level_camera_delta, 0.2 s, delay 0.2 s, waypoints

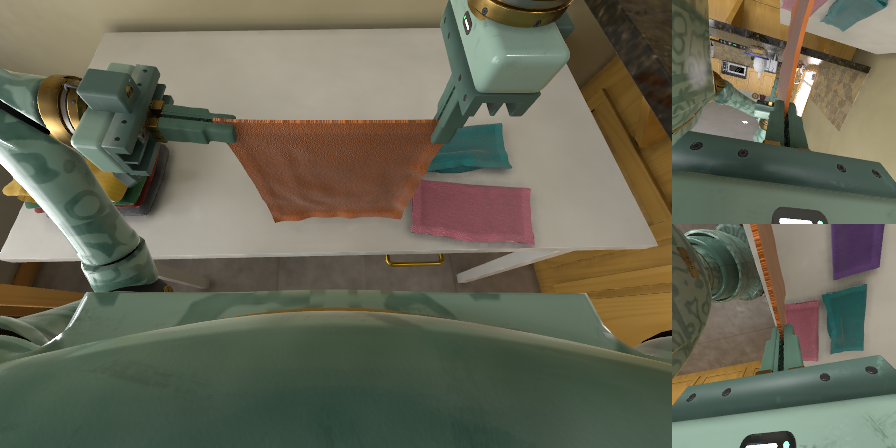R 120 223 201, 0 100 -1, 0 1 100, 3. L -126 225 203, 99 16 1, -2 3 100, 3. Base. Head 0 69. Camera 1292, 0 93 36, 100 0 0

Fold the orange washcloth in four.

R500501501500500500497 L499499501500500500497 B500500500 E499498
